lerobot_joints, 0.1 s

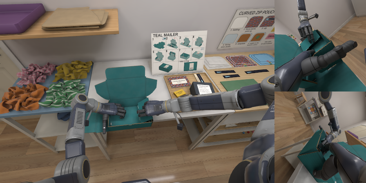R joints 46 84 -135 86 18 25 17, 482 -104 868, 45 28 -85, -14 96 25, 58, tips 15 11 124, 24 84 125, 6 83 125, -10 41 64, -22 40 59. L joints -4 30 11 58 45 -92 -99, 502 70 809, 4 -22 -97, 4 97 -22, 52, tips 123 -16 39, 23 -81 104, 5 -85 106, -13 -77 106, -32 -69 91. Torso joints 629. Base. Head -7 49. Camera 109 -11 1488, 66 -8 -75, -12 -99 0
{"right_j1.pos": 45.6, "right_j2.pos": 84.4, "right_j3.pos": -134.8, "right_j4.pos": 86.0, "right_j5.pos": 18.5, "right_j6.pos": 24.6, "right_j7.pos": 16.9, "right_grip.pos": 61, "right_thumb_x.pos": 15.2, "right_thumb_y.pos": 10.8, "right_thumb_z.pos": 124.1, "right_index_x.pos": 23.6, "right_index_y.pos": 84.4, "right_index_z.pos": 125.3, "right_middle_x.pos": 6.2, "right_middle_y.pos": 83.4, "right_middle_z.pos": 125.1, "right_ring_x.pos": -9.8, "right_ring_y.pos": 41.0, "right_ring_z.pos": 63.8, "right_little_x.pos": -21.5, "right_little_y.pos": 39.6, "right_little_z.pos": 58.7, "left_j1.pos": -3.6, "left_j2.pos": 30.0, "left_j3.pos": 10.6, "left_j4.pos": 58.0, "left_j5.pos": 44.6, "left_j6.pos": -91.9, "left_j7.pos": -98.7, "left_grip.pos": 54, "left_thumb_x.pos": 123.3, "left_thumb_y.pos": -15.5, "left_thumb_z.pos": 39.4, "left_index_x.pos": 23.2, "left_index_y.pos": -80.9, "left_index_z.pos": 104.0, "left_middle_x.pos": 5.1, "left_middle_y.pos": -84.7, "left_middle_z.pos": 106.3, "left_ring_x.pos": -13.3, "left_ring_y.pos": -77.4, "left_ring_z.pos": 105.6, "left_little_x.pos": -31.9, "left_little_y.pos": -68.6, "left_little_z.pos": 91.1, "t1.pos": 628.7, "forward.pos": 0.0, "left.pos": 0.0, "turn_left.pos": 0.0, "pan.pos": -6.9, "tilt.pos": 48.6}

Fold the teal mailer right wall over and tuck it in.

{"right_j1.pos": 46.8, "right_j2.pos": 80.6, "right_j3.pos": -134.7, "right_j4.pos": 79.5, "right_j5.pos": 17.2, "right_j6.pos": 36.9, "right_j7.pos": 15.8, "right_grip.pos": 62, "right_thumb_x.pos": 15.3, "right_thumb_y.pos": 9.9, "right_thumb_z.pos": 124.0, "right_index_x.pos": 23.7, "right_index_y.pos": 84.1, "right_index_z.pos": 125.3, "right_middle_x.pos": 6.1, "right_middle_y.pos": 83.9, "right_middle_z.pos": 125.1, "right_ring_x.pos": -9.8, "right_ring_y.pos": 41.0, "right_ring_z.pos": 65.1, "right_little_x.pos": -21.3, "right_little_y.pos": 39.6, "right_little_z.pos": 58.7, "left_j1.pos": -3.5, "left_j2.pos": 30.3, "left_j3.pos": 10.5, "left_j4.pos": 56.0, "left_j5.pos": 44.2, "left_j6.pos": -91.4, "left_j7.pos": -99.1, "left_grip.pos": 54, "left_thumb_x.pos": 123.3, "left_thumb_y.pos": -15.5, "left_thumb_z.pos": 39.5, "left_index_x.pos": 23.0, "left_index_y.pos": -80.6, "left_index_z.pos": 104.9, "left_middle_x.pos": 5.0, "left_middle_y.pos": -84.6, "left_middle_z.pos": 108.4, "left_ring_x.pos": -13.3, "left_ring_y.pos": -77.6, "left_ring_z.pos": 105.8, "left_little_x.pos": -32.1, "left_little_y.pos": -69.2, "left_little_z.pos": 91.4, "t1.pos": 628.2, "forward.pos": 0.0, "left.pos": 0.1, "turn_left.pos": 0.0, "pan.pos": -6.7, "tilt.pos": 48.6}
